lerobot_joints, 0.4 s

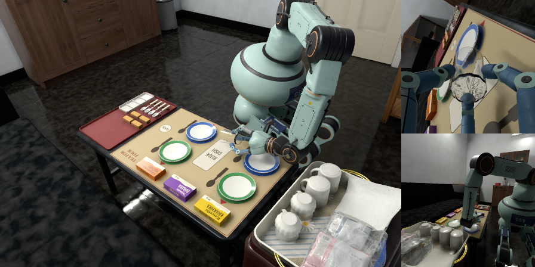R joints 50 70 99 -47 68 -8, -24 -358 490, -97 -1 -26, 26 0 -97, 40, tips 0 -27 146, 23 14 146, -26 14 146. Torso joints 23. Base. Camera 533 -1086 1240, -57 55 -62, 74 67 -8
{"j1.pos": 49.7, "j2.pos": 70.5, "j3.pos": 99.1, "j4.pos": -46.6, "j5.pos": 68.0, "j6.pos": -8.2, "grip.pos": 28, "thumb_x.pos": 0.0, "thumb_y.pos": -26.8, "thumb_z.pos": 146.1, "index_x.pos": 23.5, "index_y.pos": 14.2, "index_z.pos": 146.0, "middle_x.pos": -25.6, "middle_y.pos": 14.5, "middle_z.pos": 146.3, "t1.pos": 23.2, "forward.pos": 0.0, "left.pos": 0.0, "turn_left.pos": 0.0}

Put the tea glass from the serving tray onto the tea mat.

{"j1.pos": 49.5, "j2.pos": 72.7, "j3.pos": 97.1, "j4.pos": -46.4, "j5.pos": 68.2, "j6.pos": -8.1, "grip.pos": 17, "thumb_x.pos": 0.0, "thumb_y.pos": -14.4, "thumb_z.pos": 141.3, "index_x.pos": 8.8, "index_y.pos": 6.5, "index_z.pos": 140.0, "middle_x.pos": -9.3, "middle_y.pos": 4.8, "middle_z.pos": 139.3, "t1.pos": 23.3, "forward.pos": -0.1, "left.pos": 0.0, "turn_left.pos": 0.0}
